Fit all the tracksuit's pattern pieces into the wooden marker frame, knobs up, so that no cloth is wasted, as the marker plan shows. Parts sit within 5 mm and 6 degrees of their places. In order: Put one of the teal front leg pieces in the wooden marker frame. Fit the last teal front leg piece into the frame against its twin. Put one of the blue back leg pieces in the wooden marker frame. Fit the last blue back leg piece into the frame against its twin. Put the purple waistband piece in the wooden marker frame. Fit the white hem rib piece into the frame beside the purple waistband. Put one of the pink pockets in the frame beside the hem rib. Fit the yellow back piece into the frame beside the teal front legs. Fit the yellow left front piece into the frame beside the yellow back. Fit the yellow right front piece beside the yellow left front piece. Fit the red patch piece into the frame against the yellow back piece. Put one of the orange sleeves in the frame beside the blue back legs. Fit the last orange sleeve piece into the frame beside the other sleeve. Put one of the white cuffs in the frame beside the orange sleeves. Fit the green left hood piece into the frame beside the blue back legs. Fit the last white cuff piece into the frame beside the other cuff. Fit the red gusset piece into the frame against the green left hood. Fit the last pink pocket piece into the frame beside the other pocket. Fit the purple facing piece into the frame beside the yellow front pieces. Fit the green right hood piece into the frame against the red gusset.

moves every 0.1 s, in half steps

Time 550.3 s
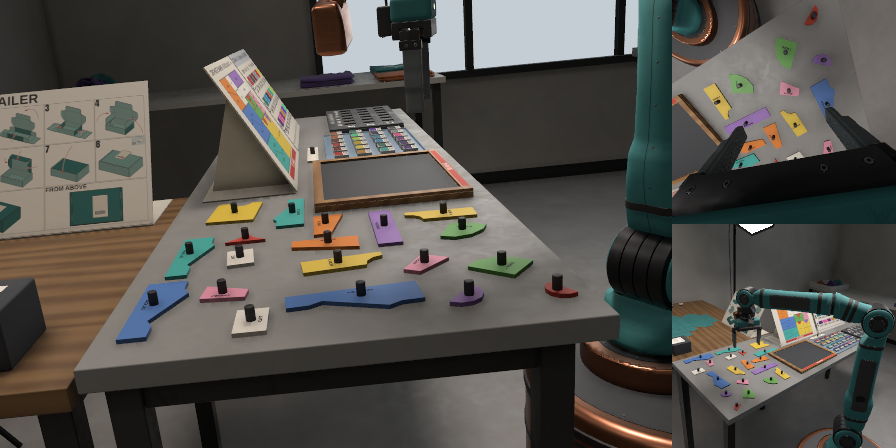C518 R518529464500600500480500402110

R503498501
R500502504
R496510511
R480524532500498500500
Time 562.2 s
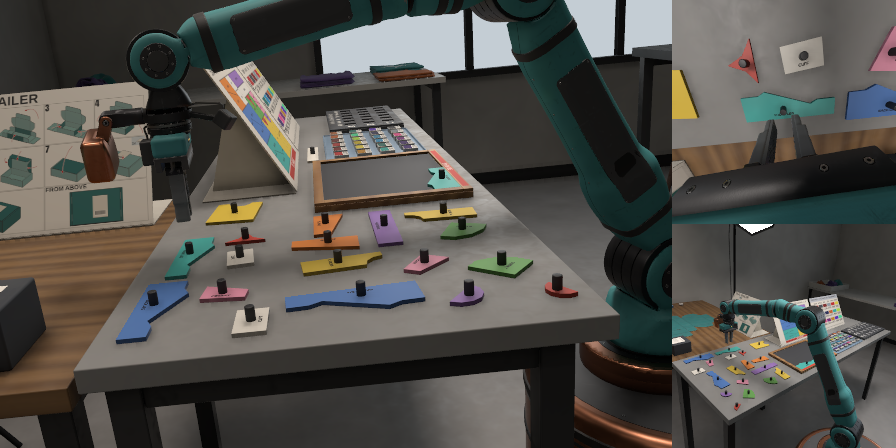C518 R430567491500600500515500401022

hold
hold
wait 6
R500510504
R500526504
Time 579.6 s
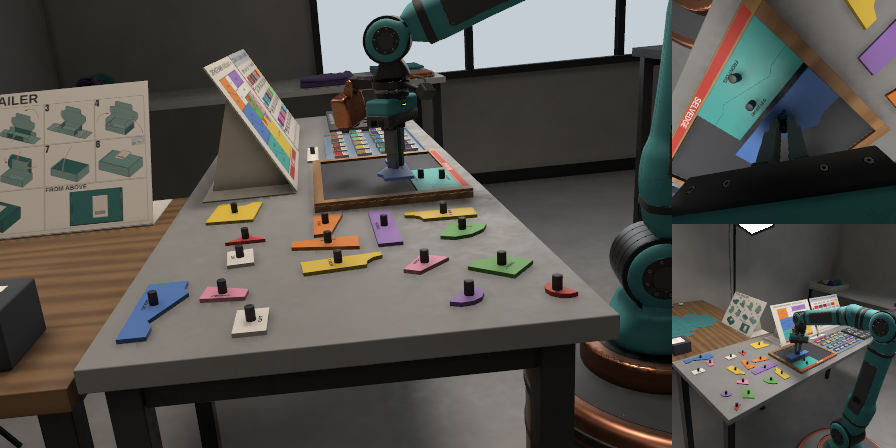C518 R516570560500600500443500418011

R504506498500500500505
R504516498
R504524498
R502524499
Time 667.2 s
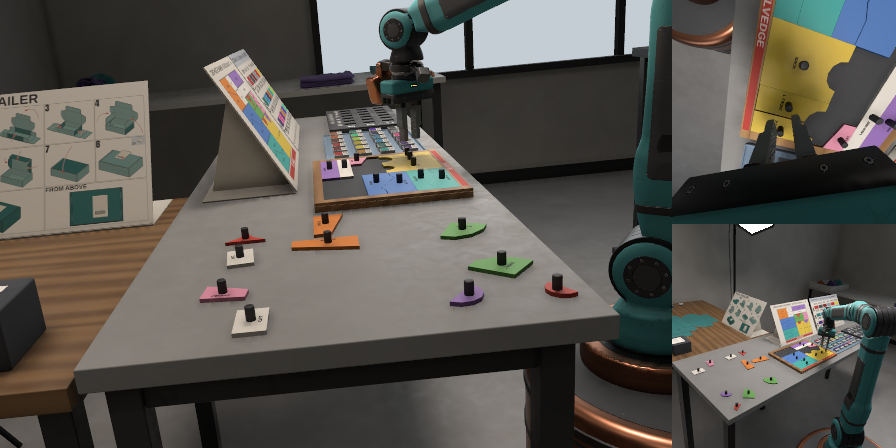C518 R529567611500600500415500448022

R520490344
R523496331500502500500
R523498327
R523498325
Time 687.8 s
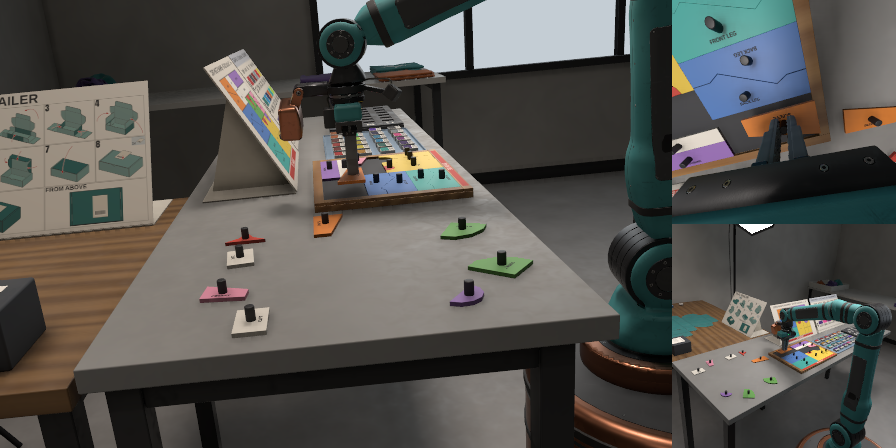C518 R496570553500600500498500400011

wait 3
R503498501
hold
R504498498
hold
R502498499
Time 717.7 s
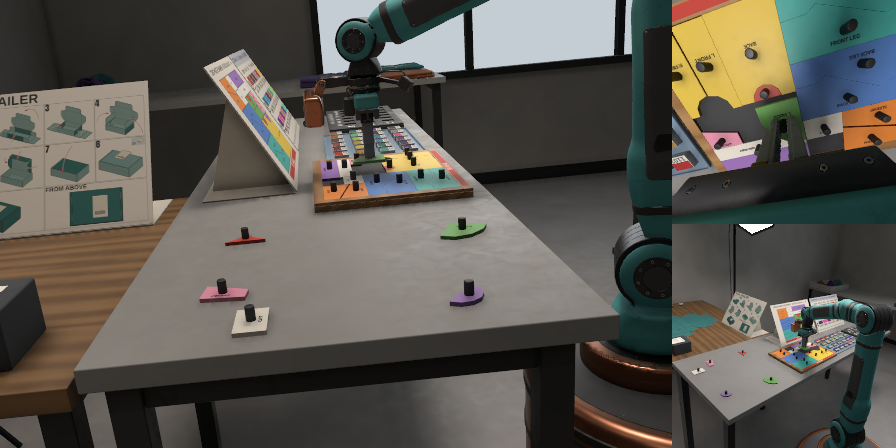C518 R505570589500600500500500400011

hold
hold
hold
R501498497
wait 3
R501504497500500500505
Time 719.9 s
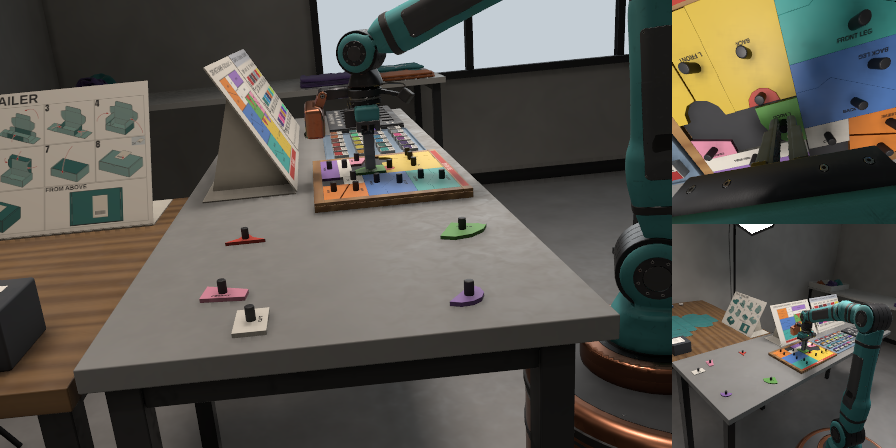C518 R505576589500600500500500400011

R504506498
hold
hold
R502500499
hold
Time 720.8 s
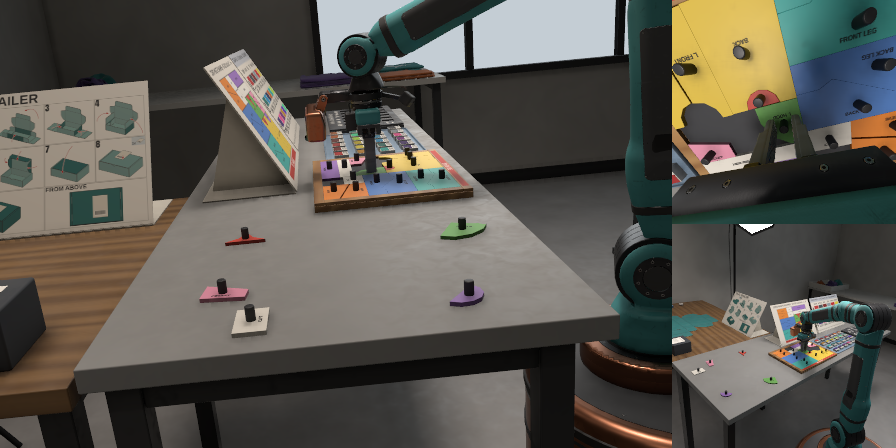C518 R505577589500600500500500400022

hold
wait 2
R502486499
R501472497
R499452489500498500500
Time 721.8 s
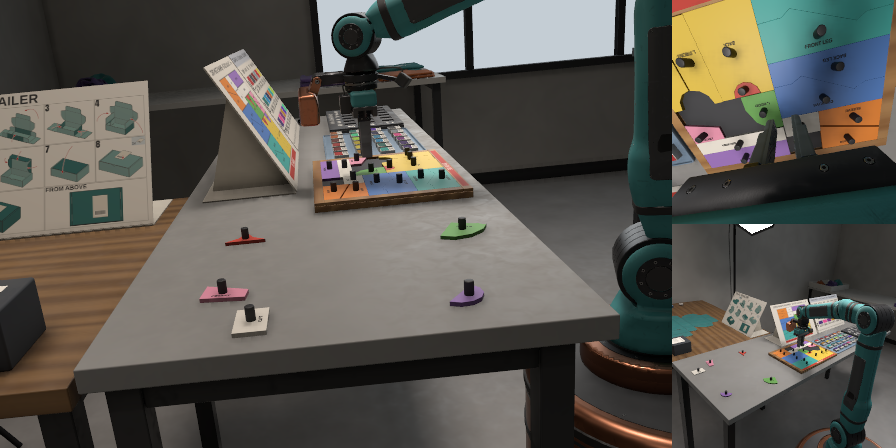C518 R503567578500600500506500400022

R463488358500478500500
R460496346500478500500
R460498342500476500500
R459498340498476501500
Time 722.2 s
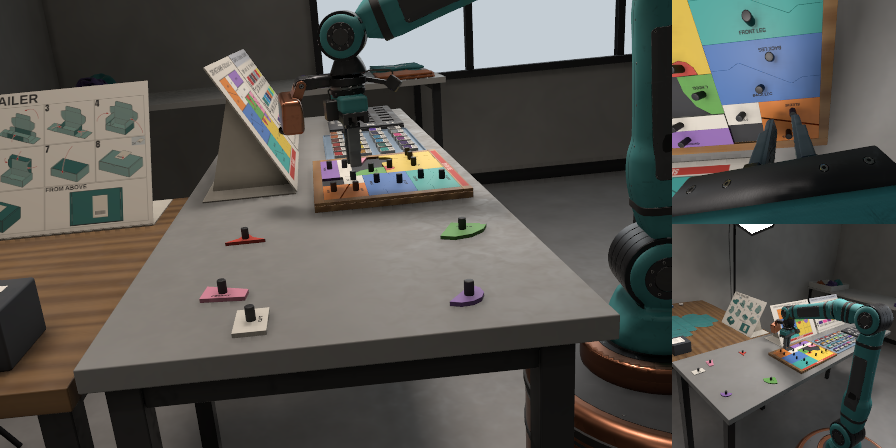C518 R496566552500600501520501402022

R459500340498476501500
R457500341498476501500
R457500341498478501500
R459498340498476501500
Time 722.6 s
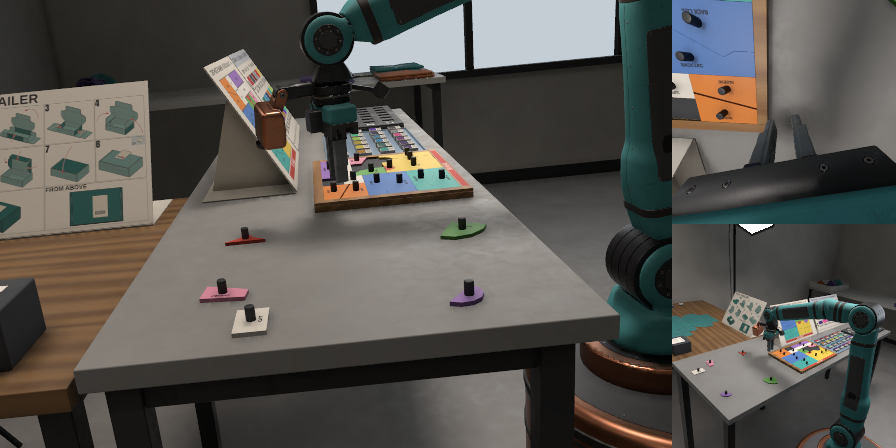C518 R488567525500600501533501406022

R459498340498476501500
R459498340497476499500
R457500341497476499500
R457500341497478499500
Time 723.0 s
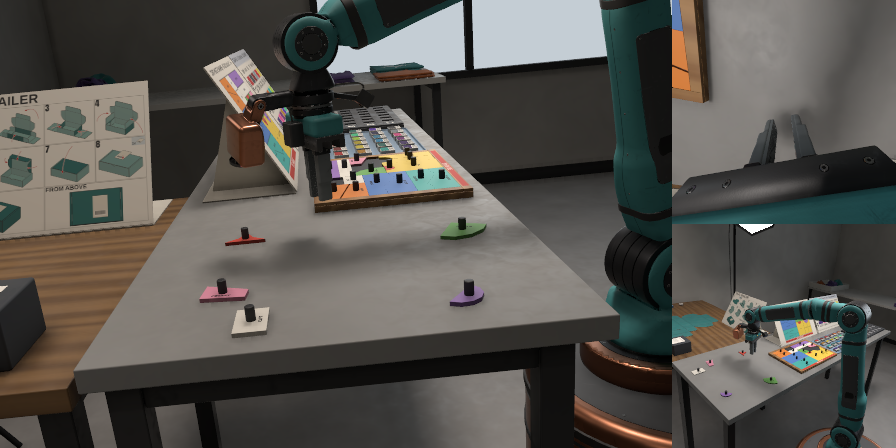C518 R481567497501600501547501411022

R457500341498478501500
R459498340498476501500
R459498340498476501500
R458498343498476501500
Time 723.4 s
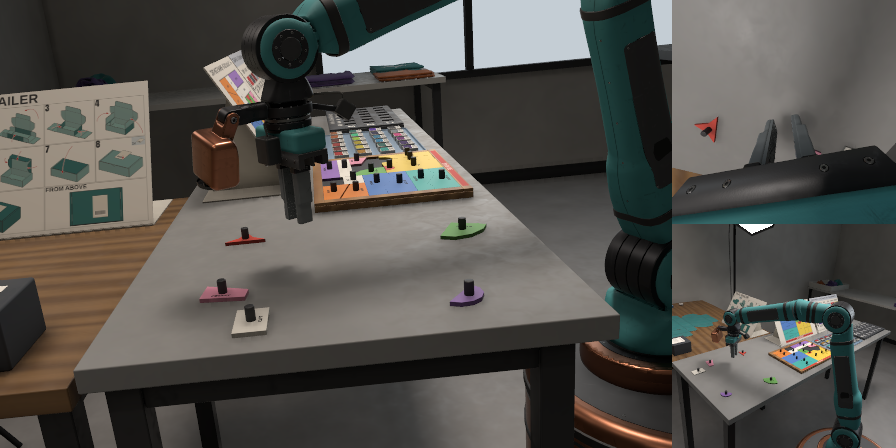C518 R474566470500600501558501419022

R458500343498476501500
R458500343498476501500
R458504343497476499500
R461512354497478499500
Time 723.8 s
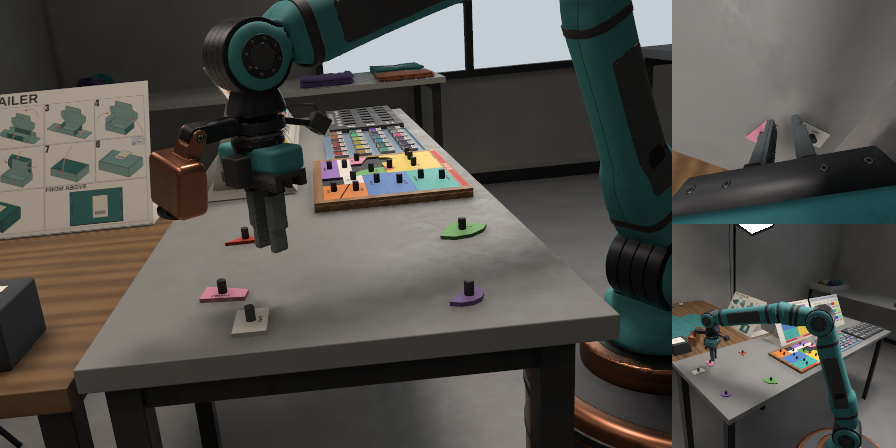C518 R467567443500600501569501428022

R465520371498482501500
R474524404498486501500
R485524436498490501500
R492522469
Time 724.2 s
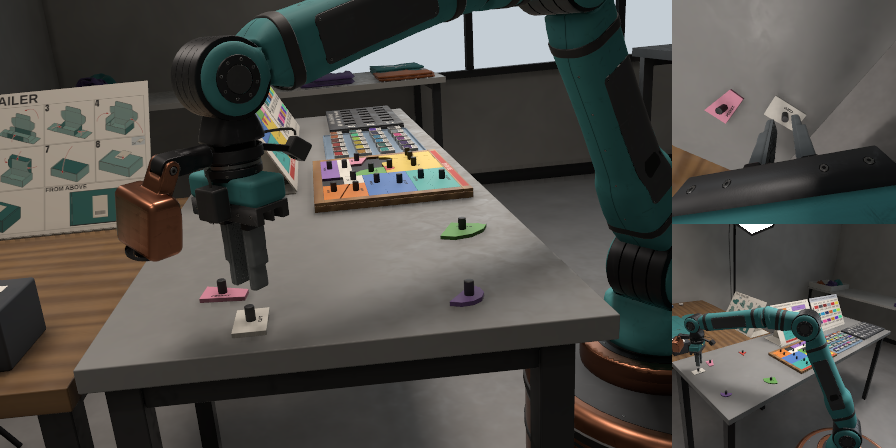C518 R462571427500600501575500434022

R498518487
R499510498
R501504502
R501500502
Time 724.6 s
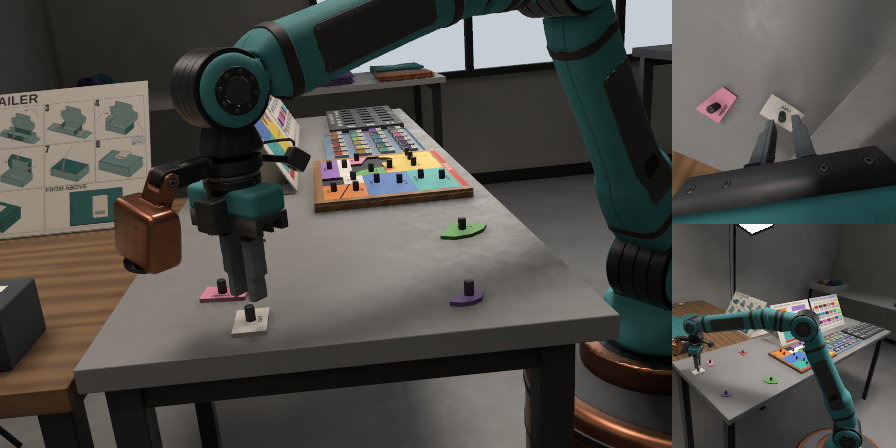C518 R462574426500600500575500434022

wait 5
R504496503
hold
hold
R502496504
hold
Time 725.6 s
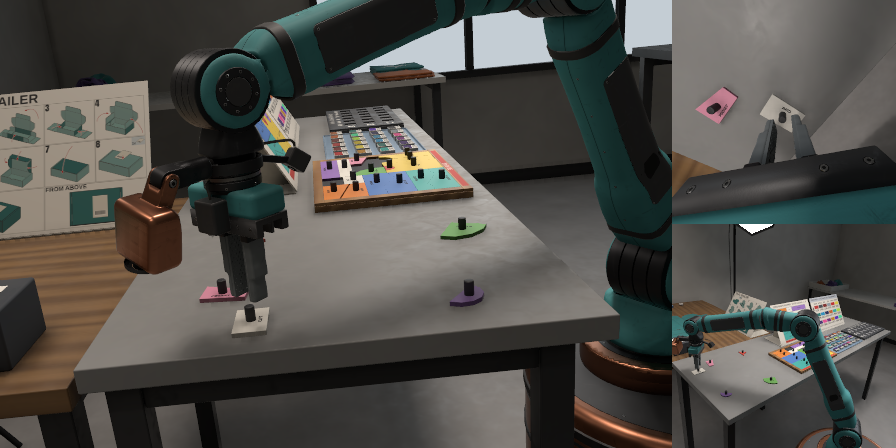C518 R462574426500600500575500434022

hold
R503496501
R503498501
R501506502
R500516504
R500526504
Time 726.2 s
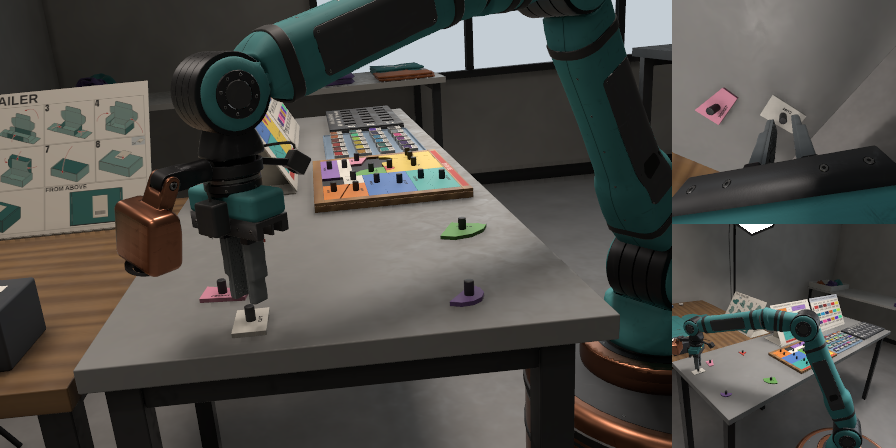C518 R462575426500600500575500434022

R499530503
R501524502
R501516502
R503506501
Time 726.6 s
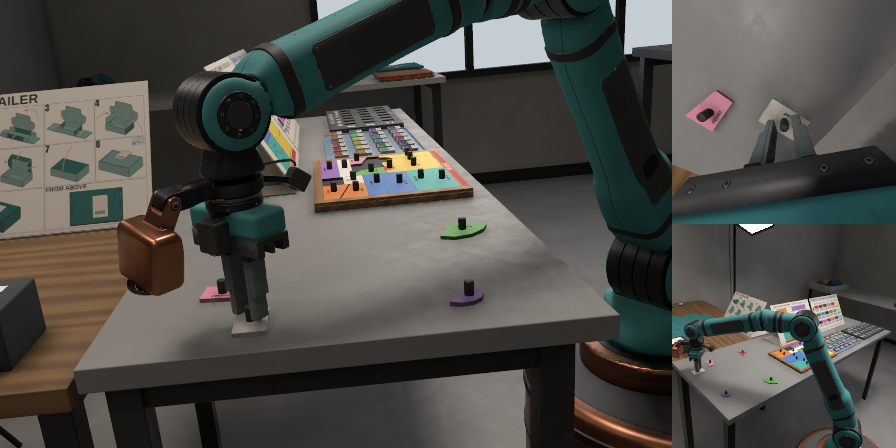C518 R462580426500600500575500434022

hold
R503498501
R503498501498500501478
hold
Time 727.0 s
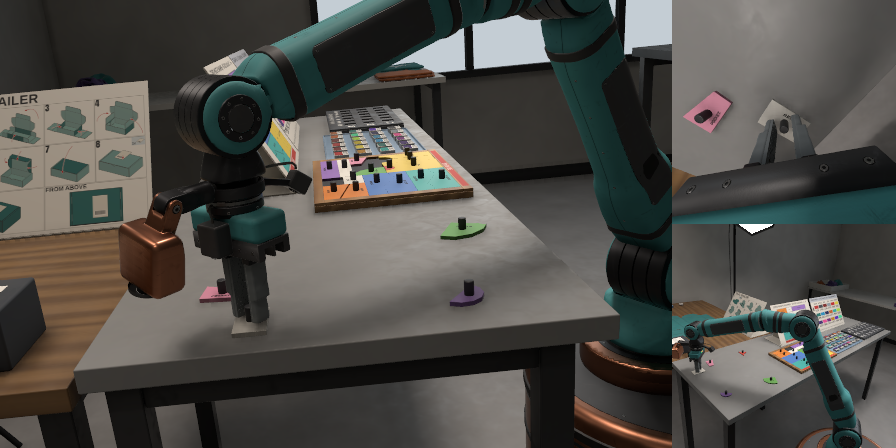C518 R462581426500600500575500434021

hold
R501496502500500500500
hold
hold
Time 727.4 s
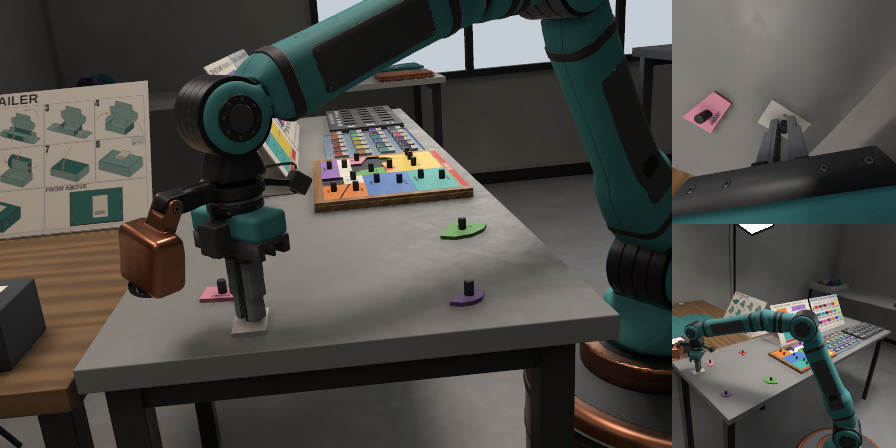C518 R462581426500600500575500434011

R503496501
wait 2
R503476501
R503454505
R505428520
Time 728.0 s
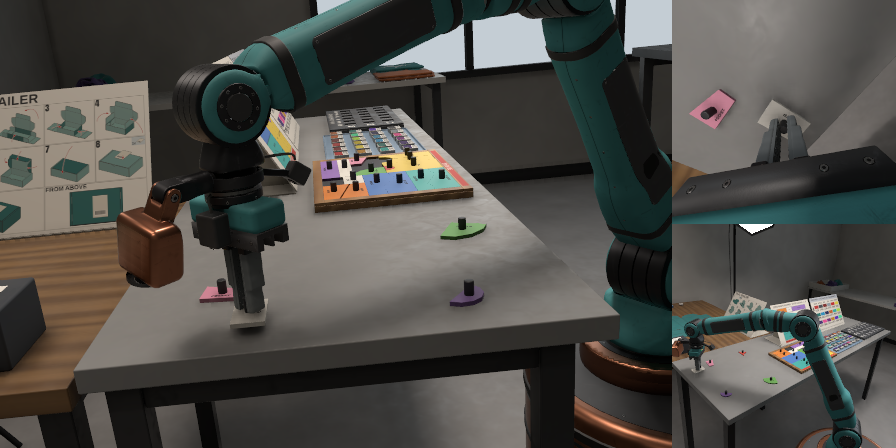C518 R462576427500600500575500434011

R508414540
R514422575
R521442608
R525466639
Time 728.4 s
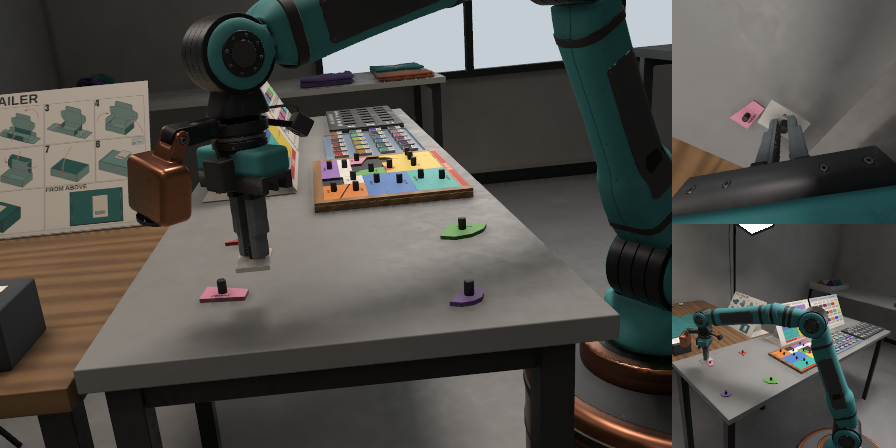C518 R464565440500600499575500434012

R528482655
R530492663
R530496665
R530498665
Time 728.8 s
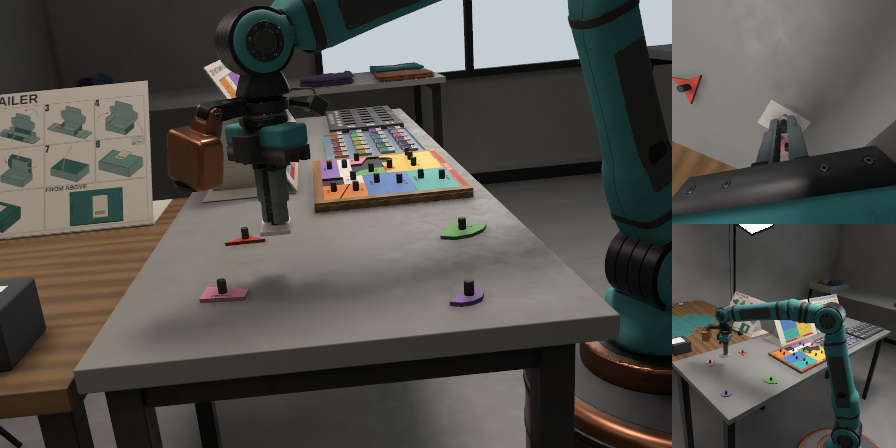C518 R468564468500600499575499434011

R529498666
R529498666
R529496666
R529498666
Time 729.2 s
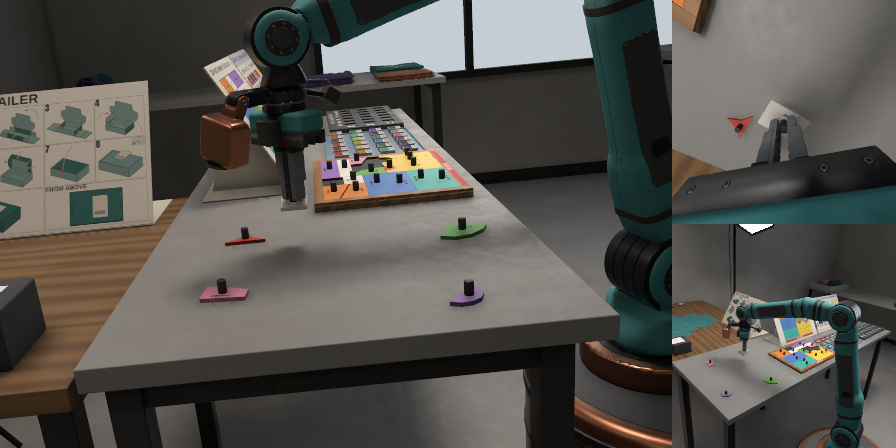C518 R473564496500600499575499434011

R529498668
R529498668
R529496666
R530496665
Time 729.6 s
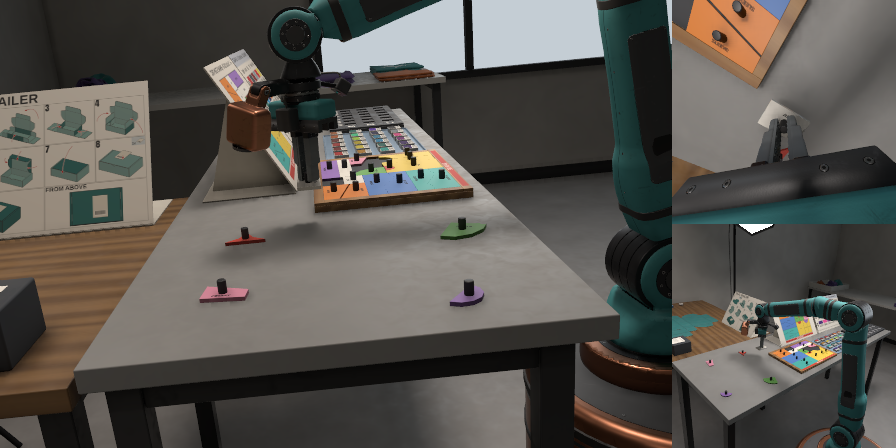C518 R477564524500600499575499434011

R529498666
R529498668
R529498666
R528500660
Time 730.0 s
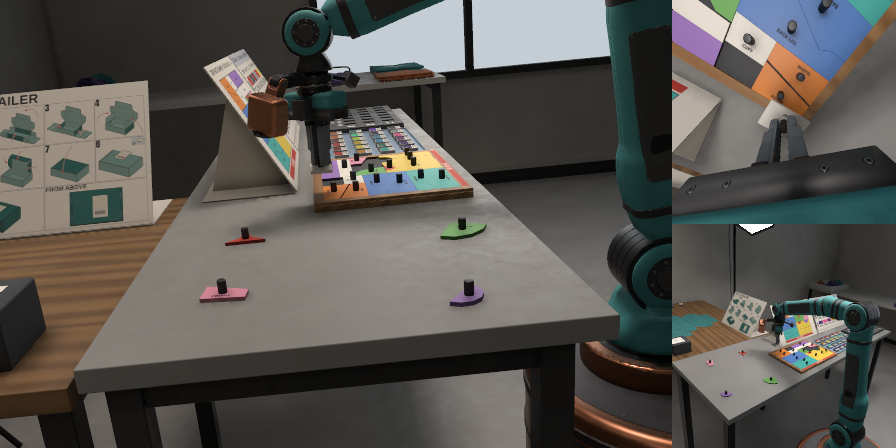C518 R482564553500600499575499434011

R527502649
R520508621
R516516588
R508522549
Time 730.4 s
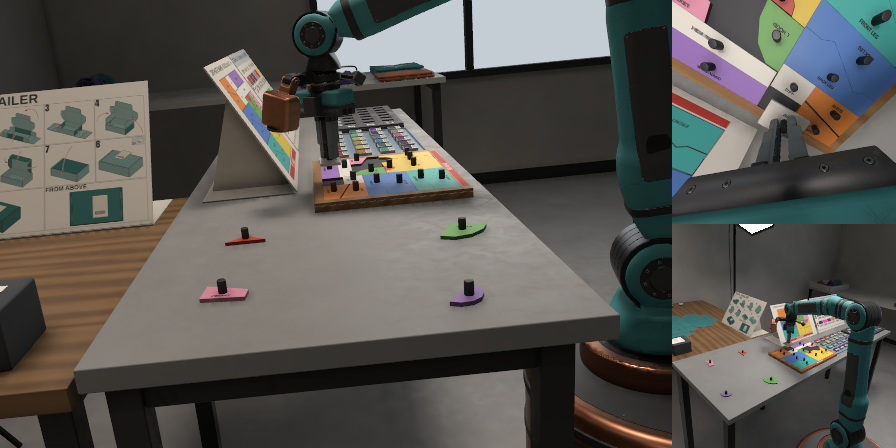C518 R485566572500600499575500434011

R504522522
R501520506
R501516502
R500510500
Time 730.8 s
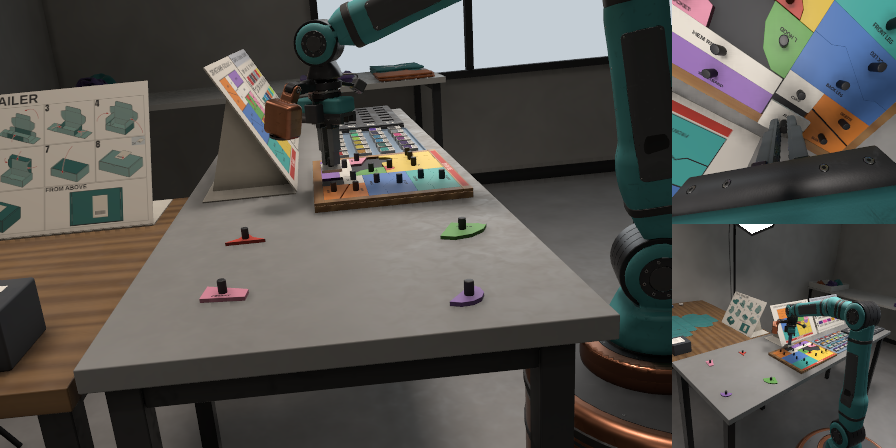C518 R485570574500600500575500434011

hold
R502500499
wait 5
R501498497
hold
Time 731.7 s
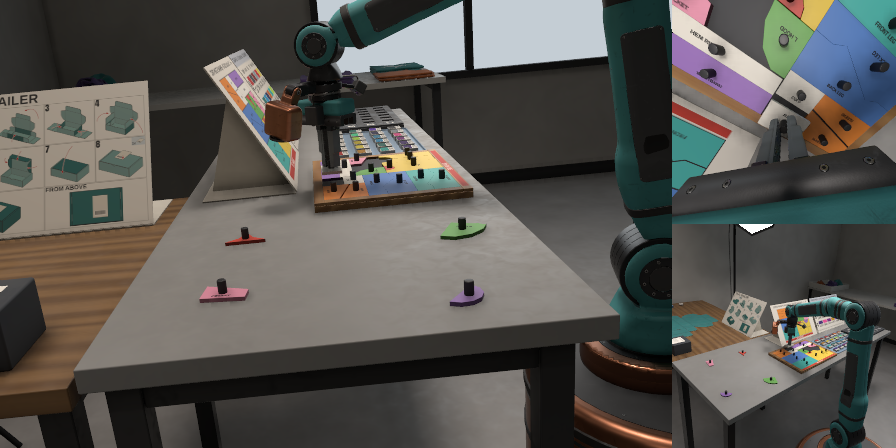C518 R485570574500600500575500434011

hold
hold
R502504499500498500505
R501512497
R501518497
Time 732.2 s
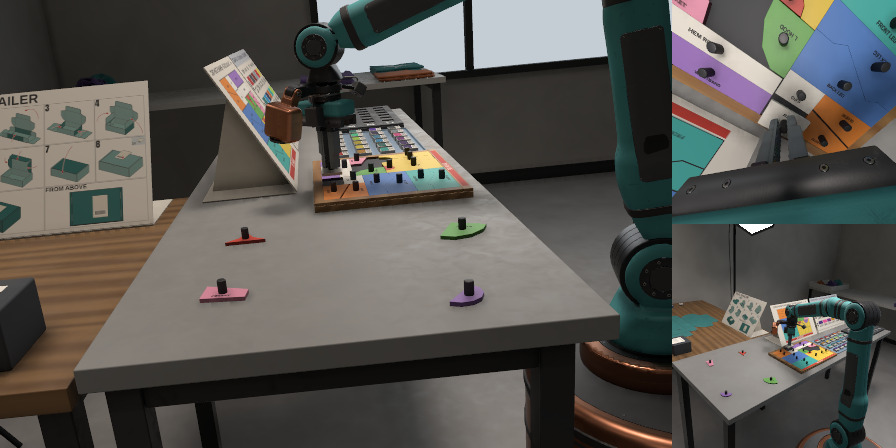C518 R485571574500600500576500435011

R502518499
R500512500
R500508500
hold
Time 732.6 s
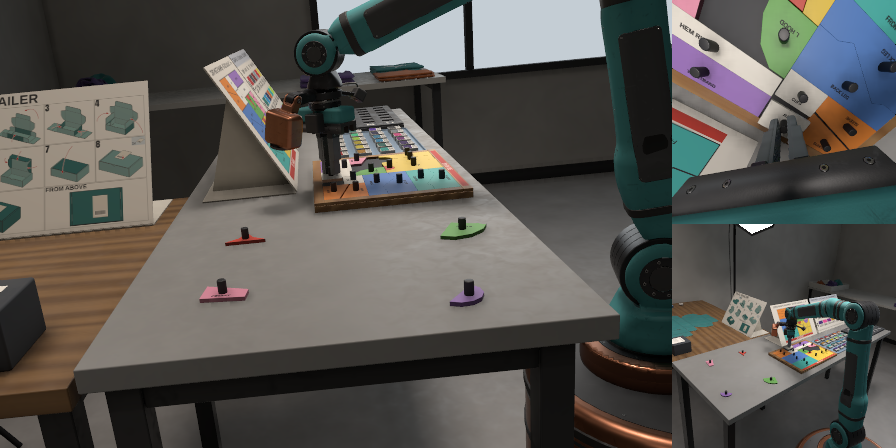C518 R485574574500600500576500435011

hold
hold
R504500500
R504502500
R503506501
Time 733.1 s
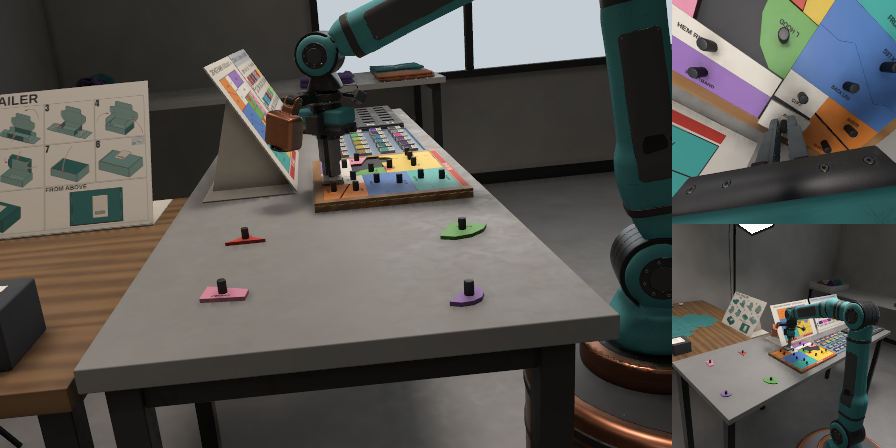C518 R485575574500600500576500435011

R503510501
R501510502
R502508499
R502504499
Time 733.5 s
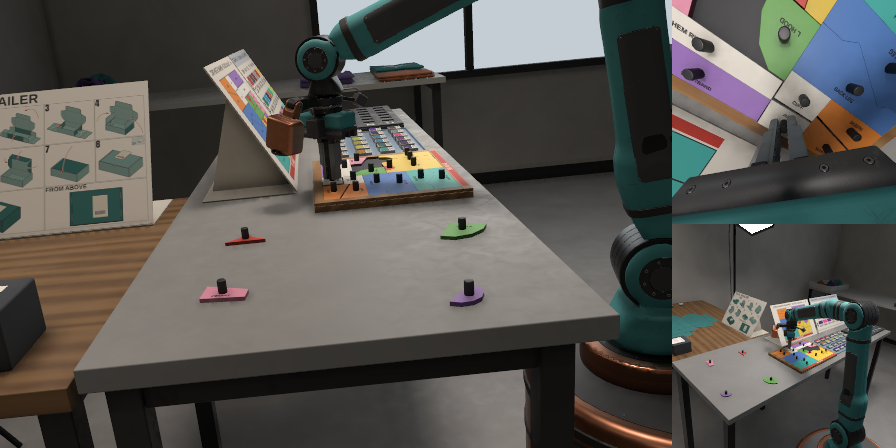C518 R485577574500600500576500435011

R502502499
hold
R500500500
hold
hold
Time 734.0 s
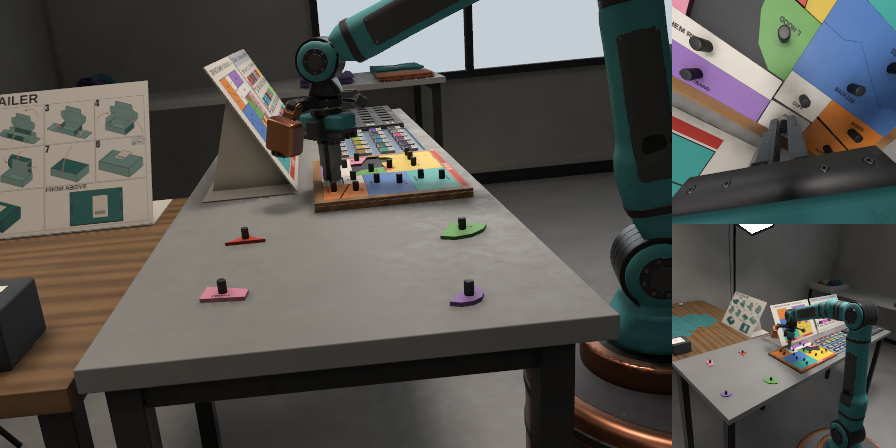C518 R485577574500600500576500435011

R502500499501500502511
hold
hold
hold
hold
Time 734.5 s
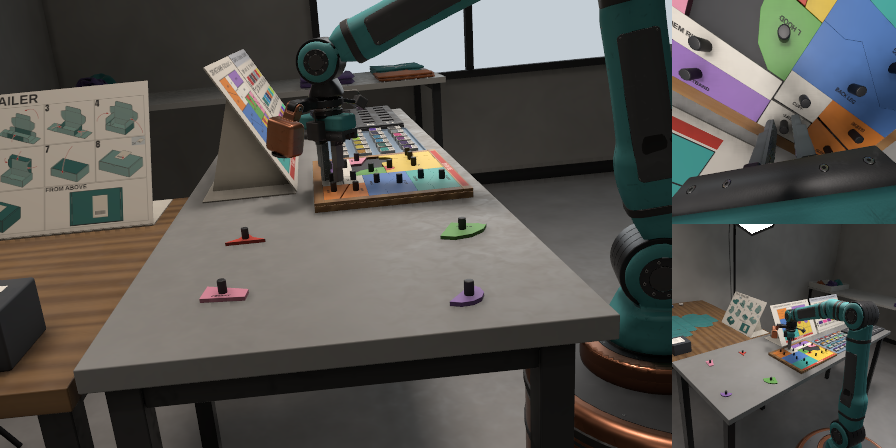C518 R485577574500600500576500435022

hold
R502484499
R501470497
R498454492500502500500
R490446480
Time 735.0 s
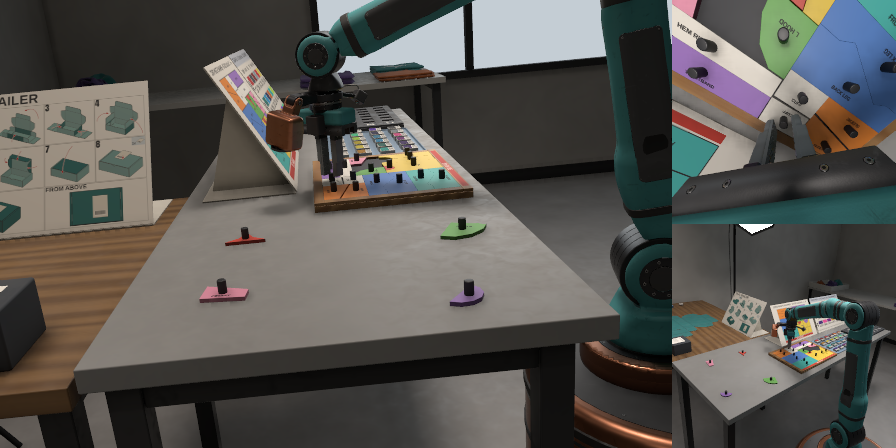C518 R485573573500600500576501435022

R478450453500504500500
R462462425500506500500
R448478396500508500500
R439490378500508500500
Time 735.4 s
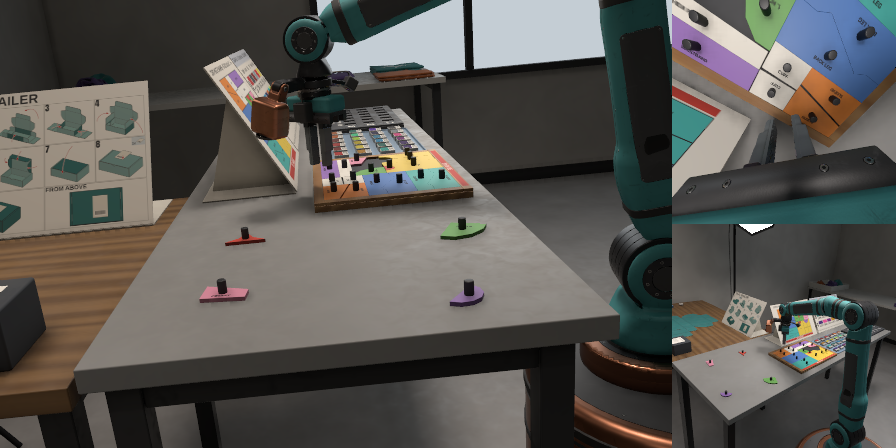C518 R479567563500600501574501432022

R436496367500510500500
R434498363498510501500
R432500362498510501500
R432498362498510501500
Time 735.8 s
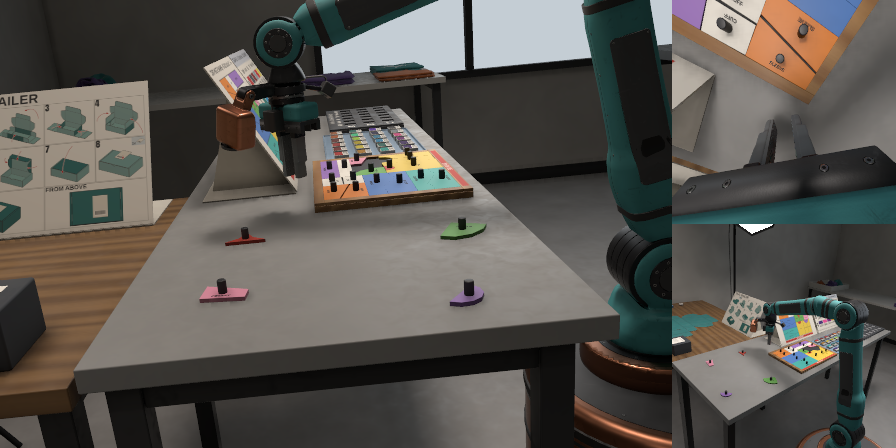C518 R468566540500600501570501428022

R432500362498510501500
R432502364498510501500
R438510375498510501500
R445518389498508501500
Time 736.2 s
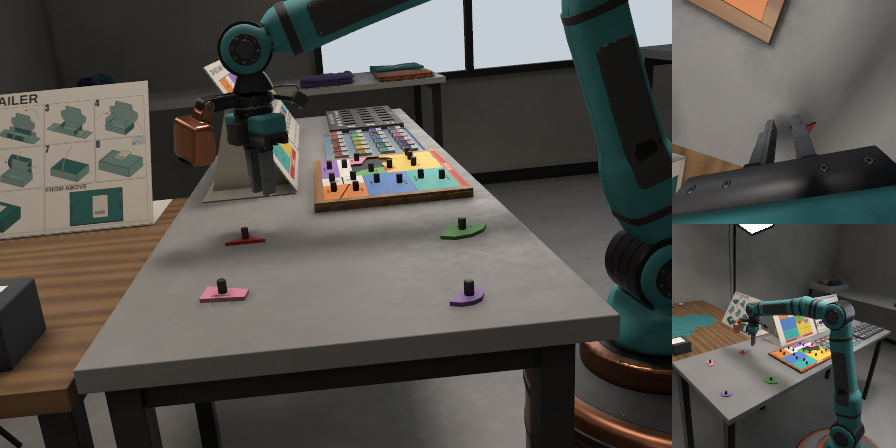C518 R456567516500600501565501424022

R460526417498506501500
R474526446498504501500
R489522472
R495516489
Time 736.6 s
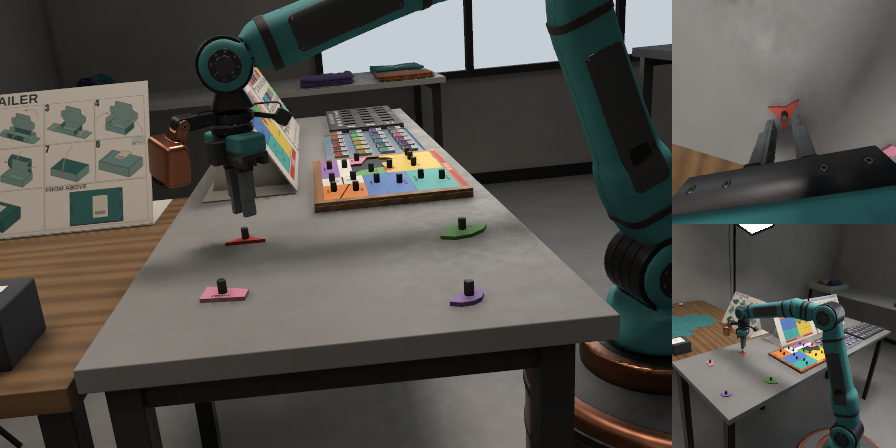C518 R450572504500600500563500422022

R499510498
R501506502
hold
hold
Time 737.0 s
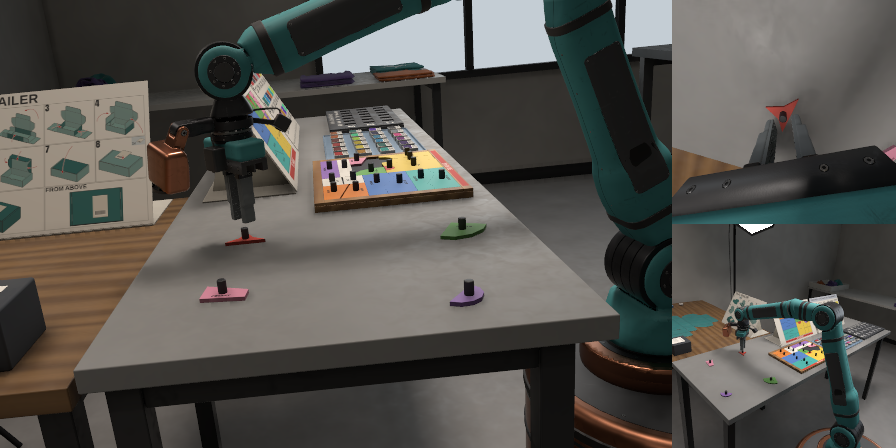C518 R450574504500600500563500422022

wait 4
R504496503
hold
hold
hold
R501508502
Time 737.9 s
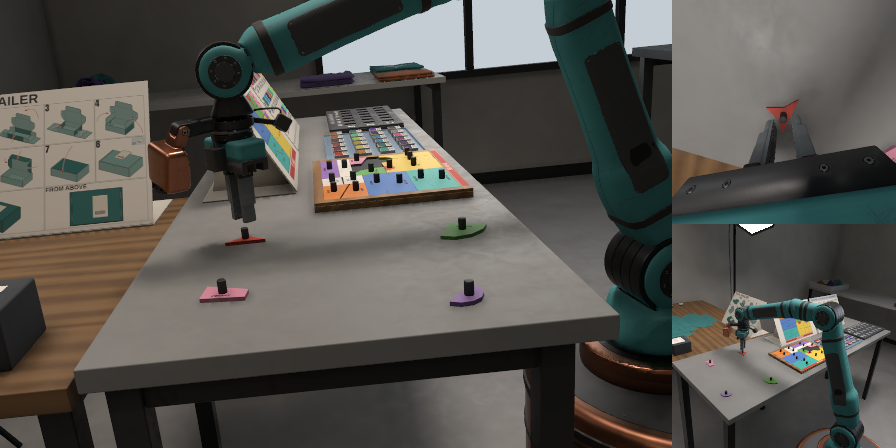C518 R450574504500600500563500422022

R499520503
R499530503
R501530502
R503524501
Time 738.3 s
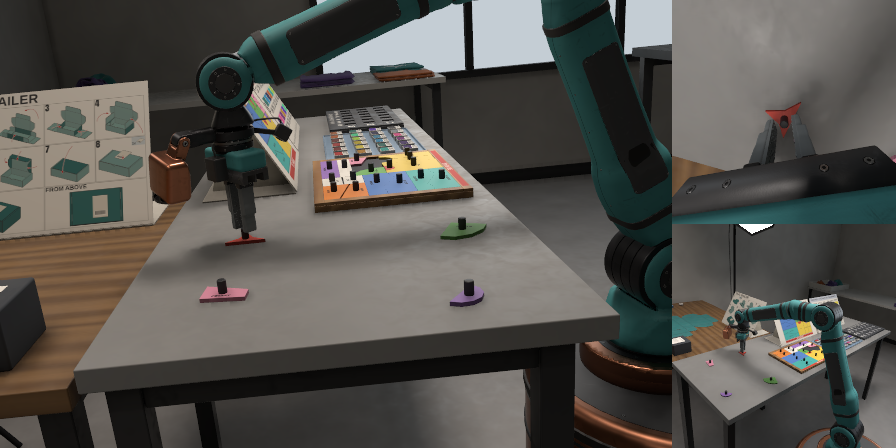C518 R450578504500600500563500422022

R503516501
hold
hold
hold
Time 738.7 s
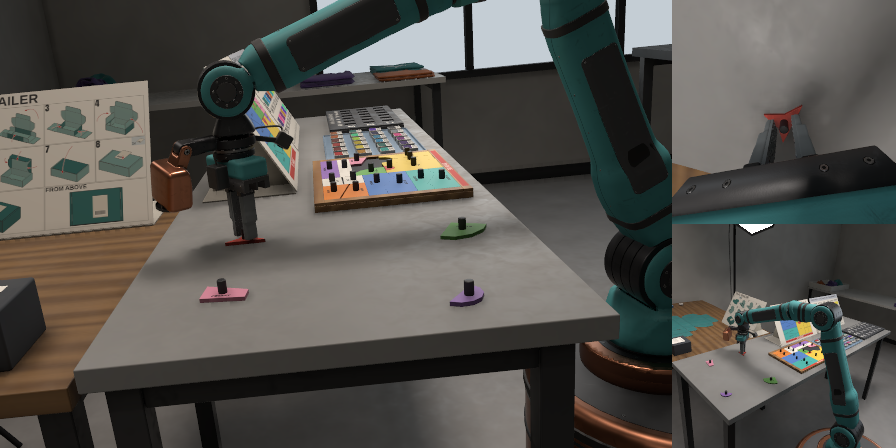C518 R450581504500600500563500422022

R501496502500500500478
hold
hold
R503498501
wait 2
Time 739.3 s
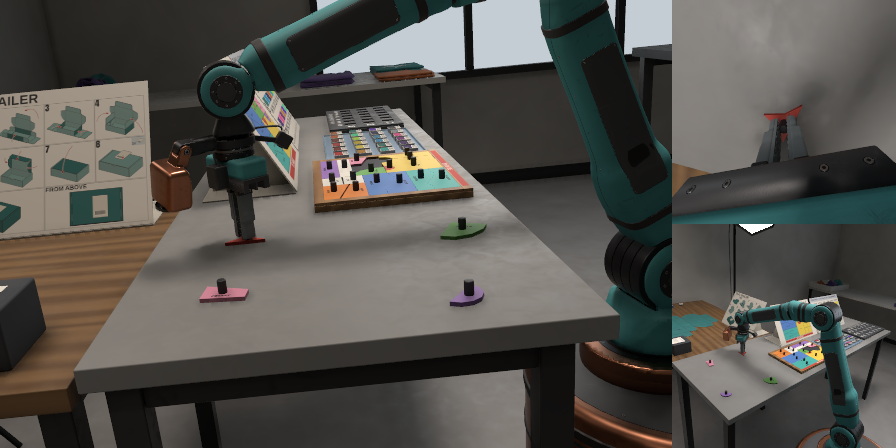C518 R450581504500600500563500422011

R503478501
R504456505
R512426516500506500500
R525412533500514500500
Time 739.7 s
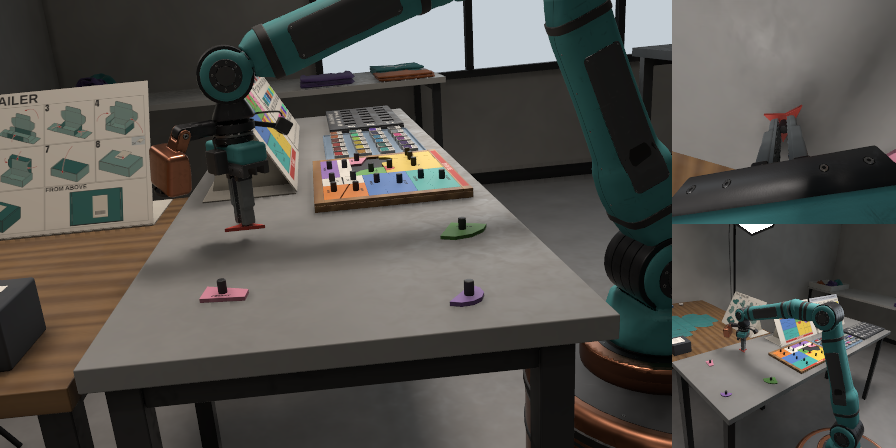C518 R451573506500600500561500421011

R545420562500530500500
R566442591500544500500
R582468616500558500500
R589484630500566500500
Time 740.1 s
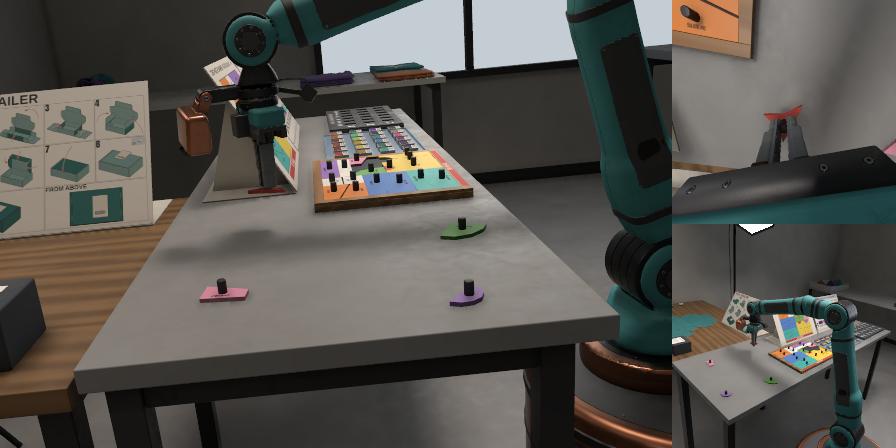C518 R462564521500600499538500407011

R593494638502570499500
R592498640502572499500
R588498642502570499500
R584498642502570499500
